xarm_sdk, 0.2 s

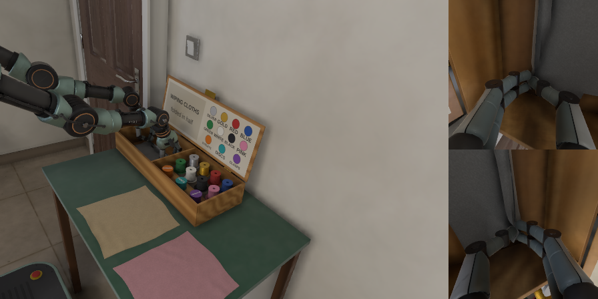R 713 -104 43, 41 3 -91, 91 -1 41, 0, tips 0 -19 143, 12 -4 144, -12 -5 144. L 715 98 44, 41 -4 -91, -91 1 -41, 0, tips 0 17 144, 12 4 144, -12 4 145. Base. Camera 83 -994 736, 63 60 -50, 74 -66 13
right.set_servo_cartesian([712.8, -104.3, 42.6, 155.8, -1.9, 90.3])
right.set_gripper_position(0)
right.move_thumb(0.0, -18.8, 143.4)
right.move_index(11.5, -4.5, 144.2)
right.move_middle(-11.5, -4.6, 143.8)
left.set_servo_cartesian([715.1, 98.4, 43.6, -156.0, -1.8, -91.3])
left.set_gripper_position(0)
left.move_thumb(0.0, 17.3, 144.0)
left.move_index(11.5, 4.3, 144.3)
left.move_middle(-11.5, 3.8, 144.8)
base.move(0.0, 0.0, 0.0)

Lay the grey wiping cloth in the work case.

right.set_servo_cartesian([715.0, -104.1, 39.8, 155.1, -1.9, 90.2])
right.set_gripper_position(1)
right.move_thumb(0.0, -8.6, 139.5)
right.move_index(11.5, -11.8, 140.2)
right.move_middle(-11.5, -11.4, 140.0)
left.set_servo_cartesian([716.7, 98.4, 39.7, -155.3, -2.0, -91.4])
left.set_gripper_position(1)
left.move_thumb(0.0, 6.0, 139.9)
left.move_index(11.5, 11.1, 140.0)
left.move_middle(-11.5, 12.2, 140.7)
base.move(-0.1, 0.0, 0.0)
